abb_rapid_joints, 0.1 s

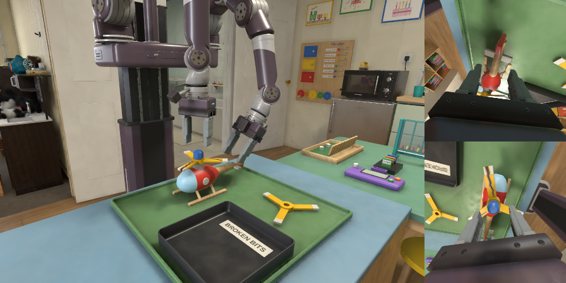R joints -15 56 14 110 136 0 127, 380 -102 177, 0 0 -100, -92 -38 0, 56. L joints -6 59 54 52 56 38 -133, 395 36 106, -18 -50 -85, 98 -1 -20, 56. Torso joints 897. Base. Camera 930 -516 380, -73 62 -29, 65 76 1
T_ROB_R: MoveAbsJ [-15.4,56.0,13.6,109.9,135.6,-0.4,127.3], vmax, fine, tool0;
T_ROB_R: g_MoveTo 56.0;
T_ROB_L: MoveAbsJ [-6.5,58.9,54.0,51.6,56.4,38.0,-133.2], vmax, fine, tool0;
T_ROB_L: g_MoveTo 56.0;
Set_torso [897.0];
Set_base [0.0,0.0,0.0];

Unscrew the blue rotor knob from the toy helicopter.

T_ROB_R: MoveAbsJ [-15.1,57.3,12.6,109.7,135.7,0.2,127.1], vmax, fine, tool0;
Set_base [0.1,0.0,0.0];
